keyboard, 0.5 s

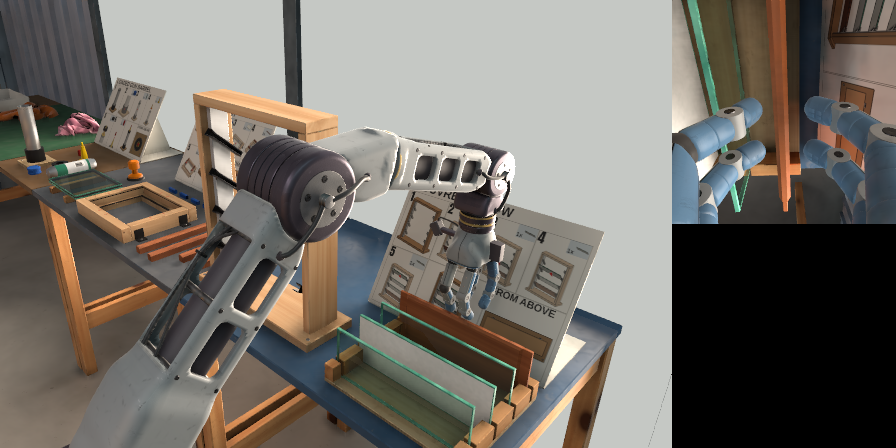R 238 538 845, 0 100 -1, 71 0 70, 30, tips 18 -23 147, 18 23 147, -18 23 147, -18 -23 147. Camera 676, 0 41 91, 100 0 0

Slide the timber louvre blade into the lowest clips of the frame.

> d1 f38 s7 q1
